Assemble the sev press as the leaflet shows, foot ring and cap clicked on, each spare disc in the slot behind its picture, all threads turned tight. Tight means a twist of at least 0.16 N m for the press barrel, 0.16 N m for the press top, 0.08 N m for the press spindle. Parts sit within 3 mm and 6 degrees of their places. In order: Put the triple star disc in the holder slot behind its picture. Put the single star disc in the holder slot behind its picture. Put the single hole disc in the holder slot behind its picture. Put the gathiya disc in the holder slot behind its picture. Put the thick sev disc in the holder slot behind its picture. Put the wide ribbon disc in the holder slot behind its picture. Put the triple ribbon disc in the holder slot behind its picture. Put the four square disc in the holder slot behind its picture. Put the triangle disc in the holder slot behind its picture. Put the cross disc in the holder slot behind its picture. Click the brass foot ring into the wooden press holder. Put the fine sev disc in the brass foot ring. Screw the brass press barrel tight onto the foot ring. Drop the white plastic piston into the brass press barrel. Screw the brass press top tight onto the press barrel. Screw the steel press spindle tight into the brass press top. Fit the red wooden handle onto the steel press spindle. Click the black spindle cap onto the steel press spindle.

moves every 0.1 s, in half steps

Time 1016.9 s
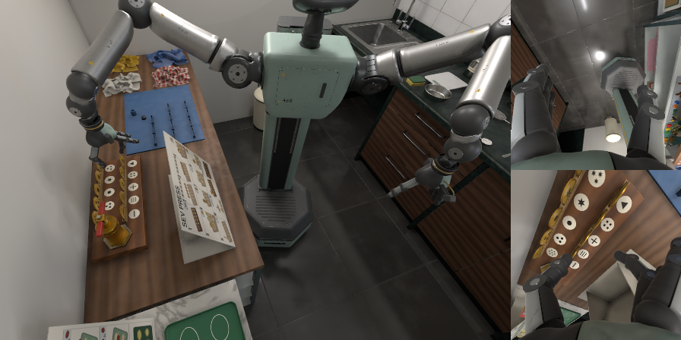C552 R369687404500600498554501584063t500455645i523602629m500536647r477600632e410582461 L637677360500600500400500501126t500576645i523426647m500426647r477426647e668572422

R487528605502554500500t500509500
R487528601500554500500t500501500m500497500
R487528601500554500500t500504499i500498502m500491498r500502498
R485528603500554500500t500502500i500501500m500499500r500503497
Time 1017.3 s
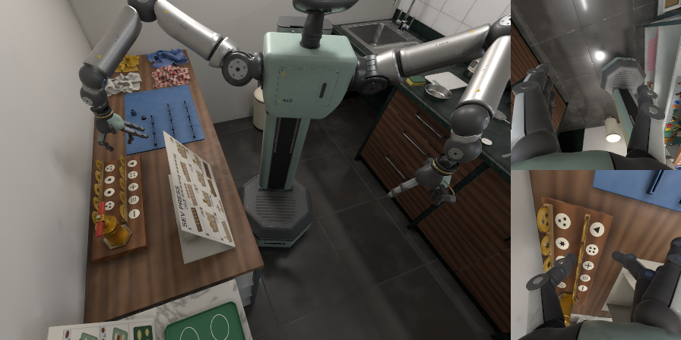C552 R366695427499600499584501555052t500461645i523602629m500531646r477600632e412583475 L637677360500600500400500501126t500576645i523426647m500426647r477426647e668572421

R485528601500554500500t500501500m500501500
R487530603502554500500t500503500m500504501r500503498
R487528603502554500500t500503500
R485528603500554500500r500503497
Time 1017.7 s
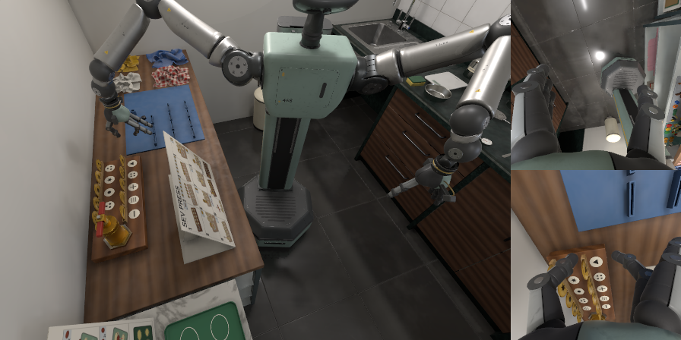C552 R363701449499600500599501516051t500464645i523602630m500532647r477601631e415585485 L637677360500600500400500501126t500576645i523426647m500426647r477426647e668572421

R485528603500554500500
R485528601500554500500
R485528601500554500500
R487530603500554500500
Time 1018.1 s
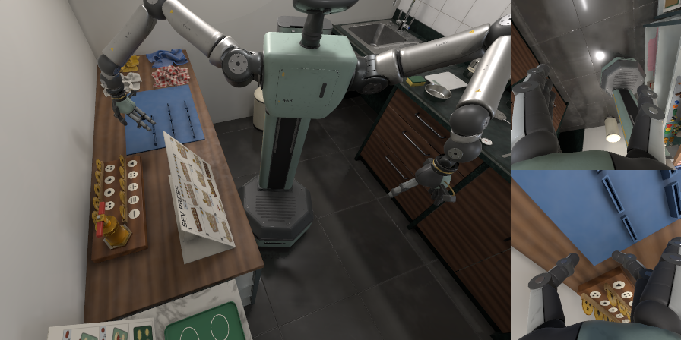C552 R359708472500600500597500474050t500465645i523602630m500532647r477602629e417589494 L637677360500600500400500501126t500576645i523426647m500426647r477426647e668572421

R488530599500554500500e506536537
R486528599500554500500e506538535
R486526597500550500500e503538529
R489526591500544500500
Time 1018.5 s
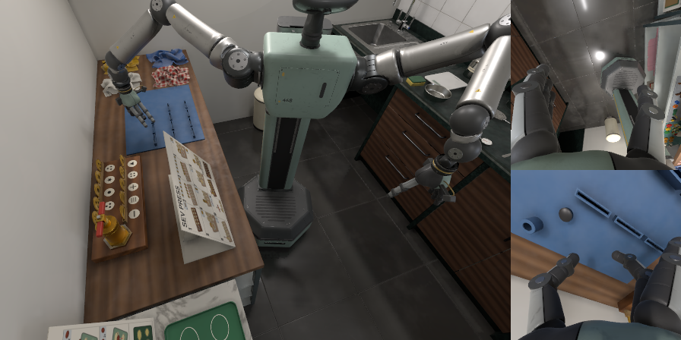C552 R356715493500600500578500438050t500465645i523601630m500532647r477602629e418597501 L637677360500600500400500501126t500576645i523426647m500426647r477426647e668572421

R491524578500530500500
R492520563502514500500
R494518546502504500500
R497516532
